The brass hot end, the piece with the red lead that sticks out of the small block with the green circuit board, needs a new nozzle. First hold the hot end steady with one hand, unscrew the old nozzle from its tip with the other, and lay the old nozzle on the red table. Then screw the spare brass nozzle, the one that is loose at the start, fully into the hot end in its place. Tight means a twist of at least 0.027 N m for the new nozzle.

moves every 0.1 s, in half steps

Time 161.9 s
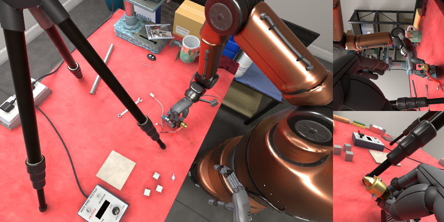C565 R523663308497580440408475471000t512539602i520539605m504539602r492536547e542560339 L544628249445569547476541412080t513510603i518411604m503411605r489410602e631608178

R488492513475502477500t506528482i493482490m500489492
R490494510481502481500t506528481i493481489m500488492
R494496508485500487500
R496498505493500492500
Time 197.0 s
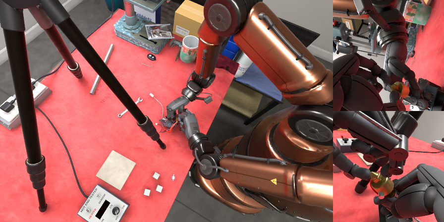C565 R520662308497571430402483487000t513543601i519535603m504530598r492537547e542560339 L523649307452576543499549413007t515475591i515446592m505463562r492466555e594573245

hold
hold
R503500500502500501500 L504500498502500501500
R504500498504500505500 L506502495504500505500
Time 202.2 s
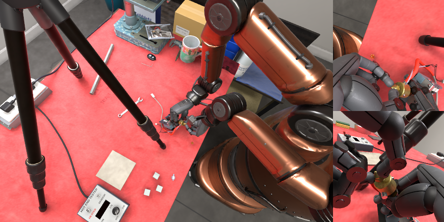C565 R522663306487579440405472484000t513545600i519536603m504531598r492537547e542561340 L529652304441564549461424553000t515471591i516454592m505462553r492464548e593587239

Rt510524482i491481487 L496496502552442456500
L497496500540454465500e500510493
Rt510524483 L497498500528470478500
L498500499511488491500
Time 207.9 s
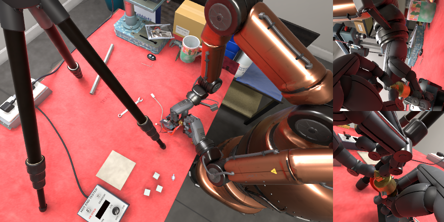C565 R522663306487579440405472484000t513545600i519535603m504530598r492537547e542561340 L527650305442567547496556417001t515472591i515453592m505464562r492466555e595572256

Ri493486491 Lt501497498i501504498m500500499r500500499
Lm500500498r500500498
L500500500501496498500m500500497
L500500500513484489500i500504498r500500498
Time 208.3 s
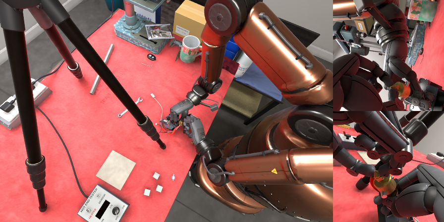C565 R522663306486579440405472484000t513545600i519535603m504530598r492537547e542561340 L527650305442567546499557418001t515472590i516454591m505463560r492466554e595572256

L501500498526470477500t500496498m500500498
L501500498542452466500
L501502498552440459500i501504498m500500499r500499499
L501502498557434455500
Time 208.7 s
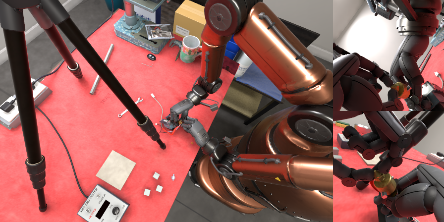C565 R522663306486579440405472484000t513545600i519535603m504530598r492537547e542561340 L527650304442567547538573443000t514472590i516454591m505463559r492466552e594572251

L501502498556434454500t501494498i501506497m500500499r500499498
L501502498557434452500
L501502498557436452500t501493497i501507496m500500498e498506489
L503502500557436452500
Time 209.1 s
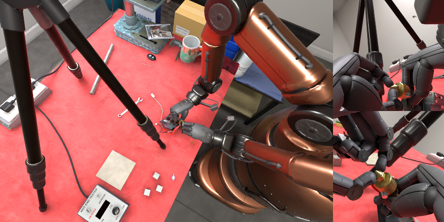C565 R522663306486579440405472484000t513545600i519535603m504530598r492537547e543561340 L527651304443567548580559511000t514472590i516454592m505463557r492465551e594573247

L502502501557436452500t502491496i502508495m500500498r500500499
L502502501558434451500
L502500501555436451500t502490495i502509495m500499498r500500498
Rt510523484i492483488 L500500503556434450500i500510494
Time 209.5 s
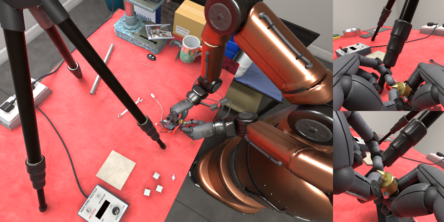C565 R522663306486579440405472484000t513545600i519535603m504530598r492537547e543561340 L527651304444567550576518562000t515472591i519454592m505463556r492465550e593575245

L500498503555434451500t501488494i499511494m500499498r500499498
L500498503555432451500
L500498503553432452500
L500500503551432453500t503487493m500500499r500500499
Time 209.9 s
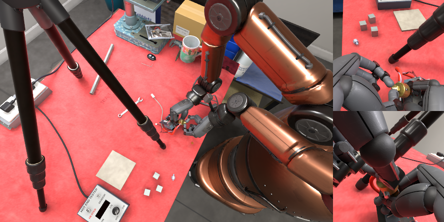C565 R522663306487579440405472484000t513545600i518534602m504530598r492537547e542561340 L528651304444567549526458587001t514472591i516454592m505462554r492464548e593577244

L500500503553432454500
L499498502554432453500
L499498502554432453500e497542490
L498498503555432456500
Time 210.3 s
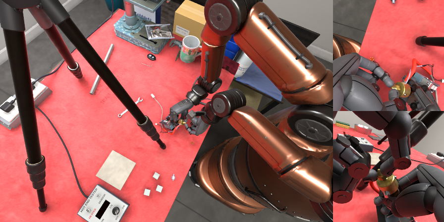C565 R521663306487579440405472484000t513545600i518534602m504530598r492537547e542561340 L528651305443567548472429565001t515472591i516454592m505462553r492464547e593585242

L497498500555434456500
Rt509522485 L497498500545446461500e500516493
Ri492483489 L497500500533460472500
L498500499518478486500
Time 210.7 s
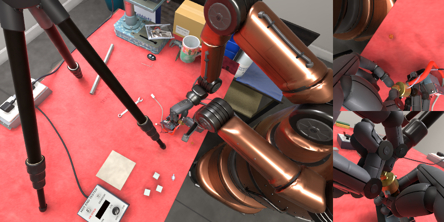C565 R521663306487579440405472484000t513545600i519535603m504530598r492537547e542561340 L528651305442567547432429517001t515472591i516454592m505462553r492464547e593589240

Ri492483488
hold
hold
Lt501493497i501506497
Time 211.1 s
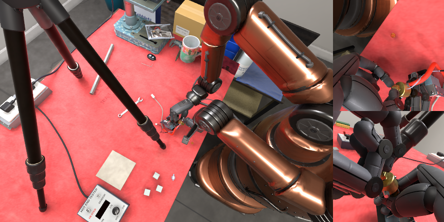C565 R521663306487579440405472484000t513545600i518534602m504530598r492537547e542561340 L528651305442567547431429515001t515472591i516454592m505462553r492464547e593590239

Lt500499500i500501500
Lt500502500i500498500
Rt509522486 Lt500505500i499495500
Lt500506500i499492500m500501502r500501502
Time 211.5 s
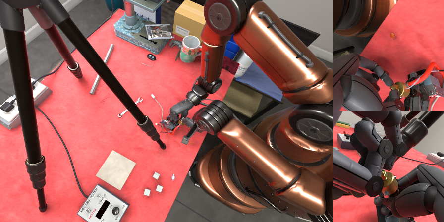C565 R522663306487579440405472484000t513545600i518534602m504530598r492537547e542561340 L528651305442567547431429516005t515474591i516451592m505462553r492464547e593590239

Lt500502500i499492500m500500505r500501504
L500500500i499496500m500500505r500502506
Lm500500505r500501505
L500500500494508505500m500500504r500501504
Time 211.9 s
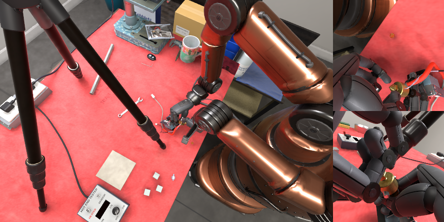C565 R522663306487579440405472484000t513545600i518534602m504530598r492537547e542561340 L528651305442567547431429516008t515475591i515446592m505463558r492466552e593590239

L501500498481522516500i500501500m500501504r500500503
Ri492483488 L501500498464540529500
L501502498452556539500
L501502498447564543500
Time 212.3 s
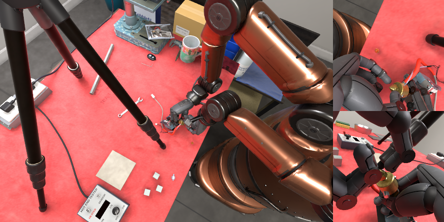C565 R522663306487579440405472484000t513545600i518534602m504530598r492537547e542561340 L528651305442567547462427557007t515475591i515447592m505464562r492466555e593585242

L501500496445566544500
Rt508521486 L501500496446568547500
L499500494446568547500e504466505
L498500496447568546500
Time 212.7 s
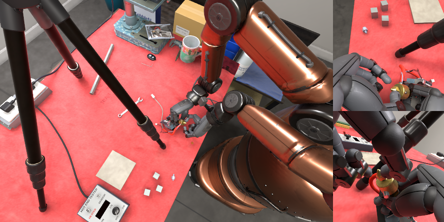C565 R522663306487579440405472484000t513545600i518534602m504530598r492537547e542561340 L528651304444567549523456587007t515475591i515447592m505464562r492466555e593576245

L498500499447568546500e502484504
L500498497446568550500
L498498496446566550500
L496498499446566550500
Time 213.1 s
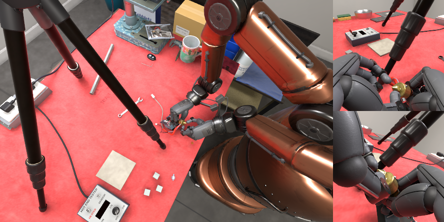C565 R522663306487579440405472484000t513545600i518534602m504530598r492537547e542561340 L527651304445567550572508569007t515475591i515447592m505464562r492466555e594573246

L497498500446564550500
L499496502444564550500e501498506
Rt508521487 L499496502444564550500
L499498502445564549500
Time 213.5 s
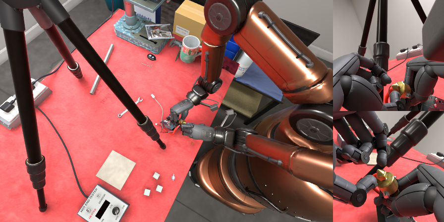C565 R522663306487579440405472484000t513545600i518534602m504530598r492537547e542561340 L527651304443567548580558515007t515475591i515447592m505464562r492466555e594572248

L498496503443564548500e500500500
L498496503443564548500
L499498502444566546500
L500498503444566546500
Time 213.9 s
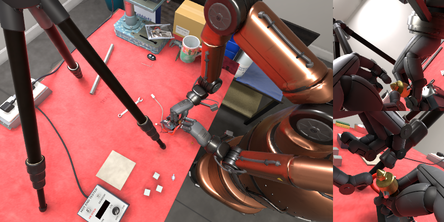C565 R522663306486579440405472484000t513545600i518534602m504530598r492537547e542561340 L527650304442567547547574452007t515475591i515447592m505464562r492466555e594572249

L500498503443566548500
L500498503448560541500e503498530
L502498501459548532500
L502498501474530518500
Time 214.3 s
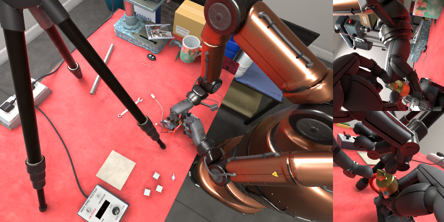C565 R522663306487579440405472484000t513545600i518534602m504530598r492537547e542561340 L527650304442567547500558418007t515475591i515447592m505464562r492466555e594571255

L502500501489514509500
hold
Rt507520487 L500500500
hold
L500498503500498497500t500496500i501505500
